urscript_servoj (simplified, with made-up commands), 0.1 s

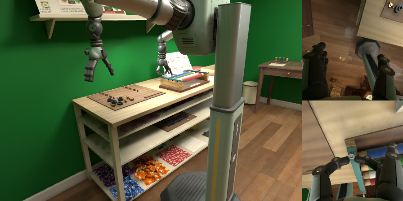R joints 93 43 -126 64 -59 16 -137, 605 -425 120, 0 2 -100, -31 -95 -2, 10, tips 0 -16 129, 23 90 139, 0 11 131, -23 83 142. L joints 131 66 -133 122 -78 11 -129, 427 369 293, 0 0 -100, 0 -100 0, 126, tips 0 76 145, 23 -74 147, 0 -74 147, -23 -74 147. Torso joints 850. Base. Camera -413 975 503, 60 -72 -34, -78 -63 -5
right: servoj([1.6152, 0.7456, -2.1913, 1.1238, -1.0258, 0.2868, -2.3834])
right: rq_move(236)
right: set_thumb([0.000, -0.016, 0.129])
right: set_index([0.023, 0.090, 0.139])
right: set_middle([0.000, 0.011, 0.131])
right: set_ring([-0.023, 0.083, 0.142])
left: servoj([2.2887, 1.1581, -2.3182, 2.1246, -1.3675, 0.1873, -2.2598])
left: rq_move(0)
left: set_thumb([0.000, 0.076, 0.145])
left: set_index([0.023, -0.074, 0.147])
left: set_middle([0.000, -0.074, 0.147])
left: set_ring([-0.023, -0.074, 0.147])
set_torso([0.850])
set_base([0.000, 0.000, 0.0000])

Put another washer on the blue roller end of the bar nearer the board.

right: servoj([1.6019, 0.7402, -2.1918, 1.1126, -1.0159, 0.2873, -2.3846])
right: rq_move(255)
right: set_thumb([0.000, -0.012, 0.127])
right: set_index([0.023, 0.092, 0.139])
right: set_middle([0.000, 0.005, 0.128])
right: set_ring([-0.023, 0.084, 0.142])
set_base([0.000, 0.000, -0.0003])
